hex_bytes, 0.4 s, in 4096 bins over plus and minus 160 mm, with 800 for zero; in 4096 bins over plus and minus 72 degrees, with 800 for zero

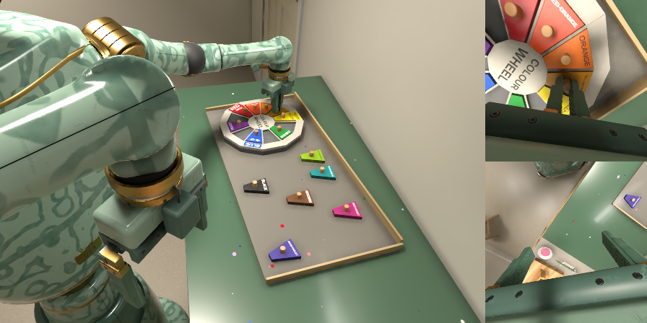R -92 371 247, 0 100 0, 51 0 86, 110. L 106 696 1038, 0 100 1, 70 0 72, 11. Base. Camera 749, -1 67 74, 100 1 0

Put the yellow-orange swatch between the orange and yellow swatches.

8008008008008008000007FA8088007FF800805B02800800800
